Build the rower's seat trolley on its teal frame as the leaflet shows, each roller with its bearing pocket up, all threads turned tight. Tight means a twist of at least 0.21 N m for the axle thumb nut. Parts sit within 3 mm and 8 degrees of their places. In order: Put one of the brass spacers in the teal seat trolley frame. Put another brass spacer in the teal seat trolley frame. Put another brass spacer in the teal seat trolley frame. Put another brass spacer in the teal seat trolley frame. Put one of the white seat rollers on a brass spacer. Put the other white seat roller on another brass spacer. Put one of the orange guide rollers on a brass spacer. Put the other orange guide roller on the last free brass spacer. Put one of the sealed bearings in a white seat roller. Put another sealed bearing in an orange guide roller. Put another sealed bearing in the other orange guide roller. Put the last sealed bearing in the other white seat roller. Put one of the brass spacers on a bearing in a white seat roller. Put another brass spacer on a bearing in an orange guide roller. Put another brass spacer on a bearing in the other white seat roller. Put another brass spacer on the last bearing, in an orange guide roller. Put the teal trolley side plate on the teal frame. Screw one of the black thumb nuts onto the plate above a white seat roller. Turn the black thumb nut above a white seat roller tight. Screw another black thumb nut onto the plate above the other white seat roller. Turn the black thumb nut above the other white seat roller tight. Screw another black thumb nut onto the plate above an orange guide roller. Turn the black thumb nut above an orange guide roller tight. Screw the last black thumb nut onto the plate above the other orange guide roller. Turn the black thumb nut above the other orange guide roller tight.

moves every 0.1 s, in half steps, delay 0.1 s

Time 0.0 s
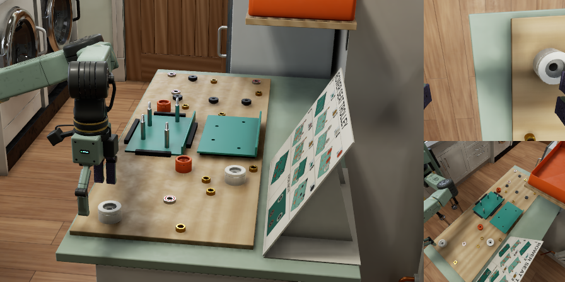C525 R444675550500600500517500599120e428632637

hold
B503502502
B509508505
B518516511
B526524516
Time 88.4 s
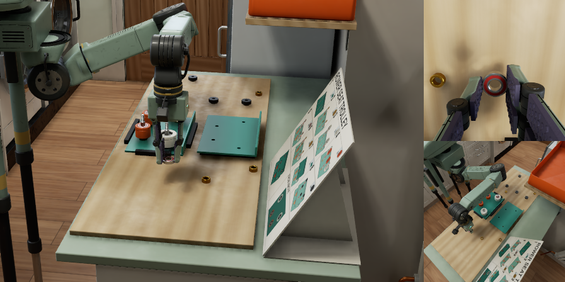C525 R476679619501600499401501511025e473629709

R490472605e474504597
R490474605
R491476606
R491480604
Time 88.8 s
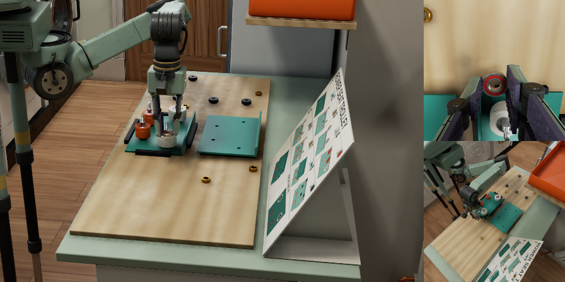C525 R474673642501600499401501511025e466630730

R493488596
R493498578
R496506546
R500510518
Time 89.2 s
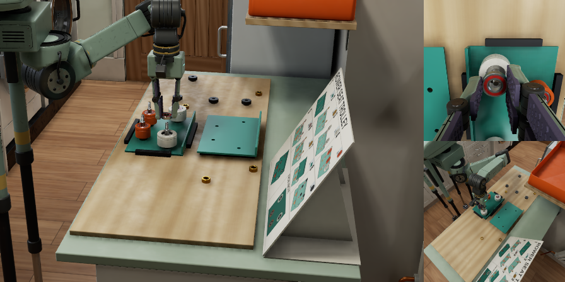C525 R472672658500600499401501511025e459633745

hold
R500502500
hold
hold
R500516500
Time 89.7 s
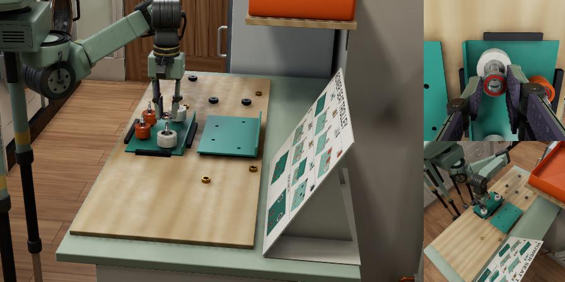C525 R472673658500600500401500511025e459634745

R500532500
R500538500
R502534501
R500530500
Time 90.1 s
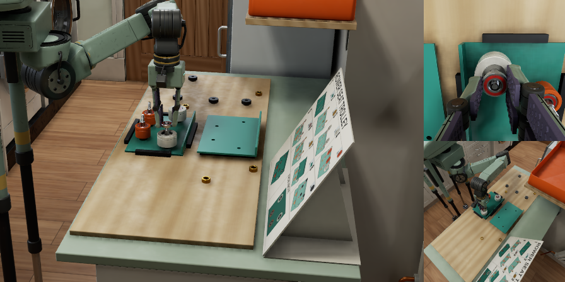C525 R472680659500600500401500511025e459637746

R500526500
R500518500
hold
hold
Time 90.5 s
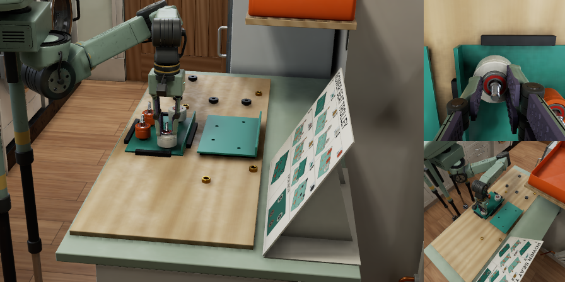C525 R472684658500600500401500511025e460639746

R500500500500500500511
hold
hold
hold
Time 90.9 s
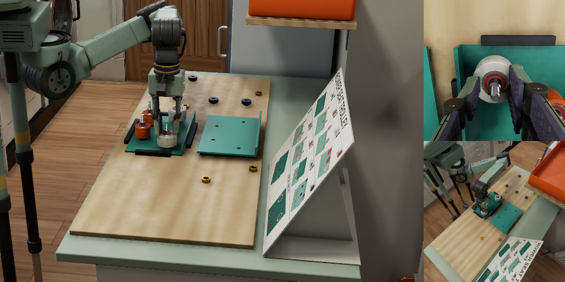C525 R472684658500600500401500511037e460639746

R500496500
R500476500
R503454499
R514446494
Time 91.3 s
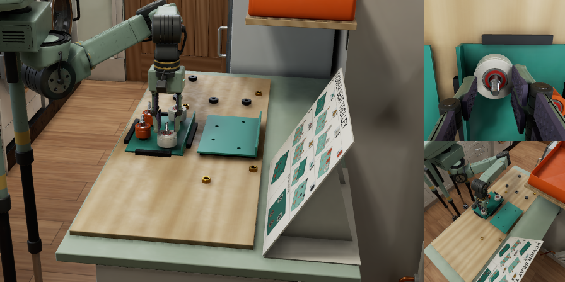C525 R473677658500600500401500511036e459636746

R531454485
R555474473
R574496462
R584514456500500500500
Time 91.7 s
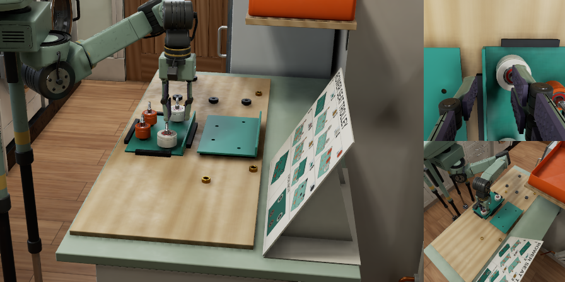C525 R484672653500600500401500511036e463633738

R584524456
R584526456
R584526456
R584528456
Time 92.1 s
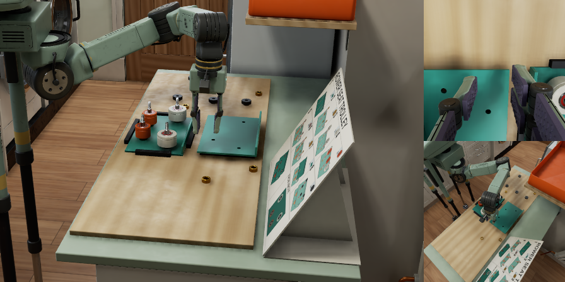C525 R502677643499600500401499511036e471636726

R587530455
R586528457
R582528460
R566532465
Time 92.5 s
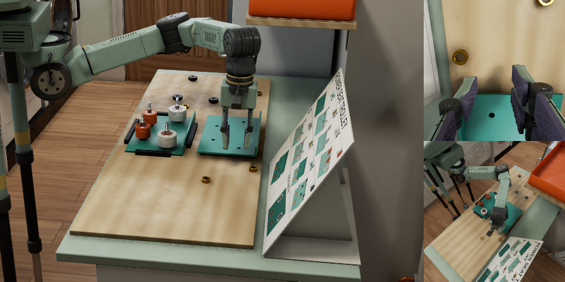C525 R520683634499600500401499511036e477640711

R546534477
R524526488
R509514496
R501506498
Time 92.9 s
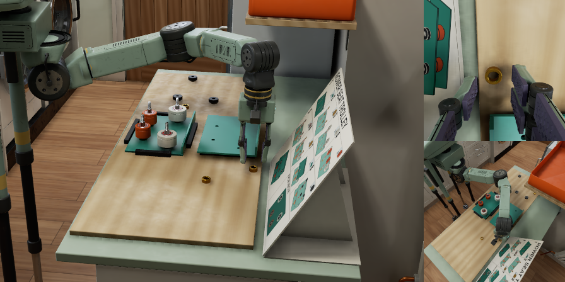C525 R526689631499600500401499511036e478642706

hold
hold
hold
R500512500
R500524500
